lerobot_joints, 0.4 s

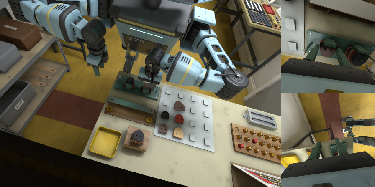R joints 134 46 -90 132 -78 91 -4, 374 -167 110, 0 0 -100, -100 0 0, 46. L joints 124 28 -93 131 90 -88 103, 343 81 40, 0 2 -100, 0 -100 -2, 57. Torso joints 331. Base. Camera 794 61 650, -55 0 -84, -23 96 15
{"right_j1.pos": 133.7, "right_j2.pos": 46.1, "right_j3.pos": -89.9, "right_j4.pos": 132.0, "right_j5.pos": -78.3, "right_j6.pos": 91.1, "right_j7.pos": -4.1, "right_grip.pos": 41, "left_j1.pos": 123.7, "left_j2.pos": 28.1, "left_j3.pos": -93.3, "left_j4.pos": 131.4, "left_j5.pos": 89.6, "left_j6.pos": -88.1, "left_j7.pos": 103.4, "left_grip.pos": 52, "t1.pos": 330.9, "forward.pos": 0.0, "left.pos": 0.0, "turn_left.pos": 0.0}

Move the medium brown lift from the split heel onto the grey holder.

{"right_j1.pos": 133.7, "right_j2.pos": 46.1, "right_j3.pos": -89.9, "right_j4.pos": 132.0, "right_j5.pos": -78.3, "right_j6.pos": 91.1, "right_j7.pos": -4.1, "right_grip.pos": 41, "left_j1.pos": 124.0, "left_j2.pos": 28.1, "left_j3.pos": -93.0, "left_j4.pos": 131.5, "left_j5.pos": 90.1, "left_j6.pos": -88.3, "left_j7.pos": 103.4, "left_grip.pos": 41, "t1.pos": 330.9, "forward.pos": 0.0, "left.pos": 0.0, "turn_left.pos": 0.0}
